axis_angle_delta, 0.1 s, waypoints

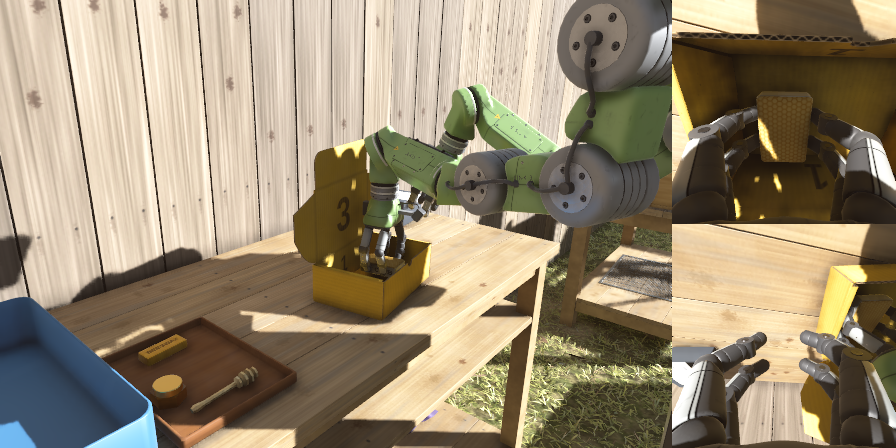R 480 -197 139, 37 1 -93, -2 100 1, 36, tips 18 -26 146, 18 26 146, -18 26 146, -18 -26 146. L 505 -41 42, 0 0 -100, -2 100 0, 51, tips 18 33 146, 18 -34 146, -18 -33 147, -18 34 146. Base. Camera 30 887 480, 51 -80 -32, -84 -54 0

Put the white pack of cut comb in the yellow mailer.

right position: 0.0 0.0 0.0; gripper: 3.7; thumb: 0.0 0.0 0.0; index: 0.0 0.0 -0.1; middle: 0.0 -0.1 0.0; ring: 0.0 0.0 0.0
left position: 0.0 0.1 -1.7; rotation: 0.54 -0.83 0.15 0.1; gripper: 3.6; thumb: 0.0 -1.1 -0.3; index: 0.0 1.7 -0.4; middle: 0.0 1.7 -0.4; ring: 0.0 -1.7 -0.4
base: 0.0 0.1 0.0
